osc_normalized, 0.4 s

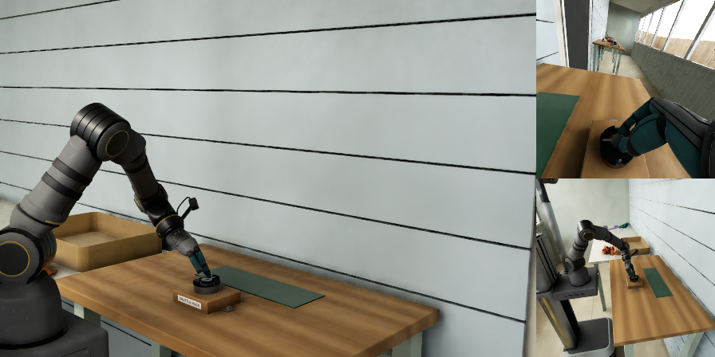R 439 -79 70, 43 -26 -87, -50 -87 1, 1, tips 13 28 104, 14 47 106, 6 36 63. Base. Camera -426 -1062 488, 73 67 -16, 68 -74 0

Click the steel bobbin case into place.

[-0.007, -0.008, -0.003, 0.121, 0.174, -0.002, 1.00, 0.001, 0.026, 0.000, 0.003, -0.015, -0.005, 0.000, 0.000, 0.000, 0.000, 0.000, 0.000]
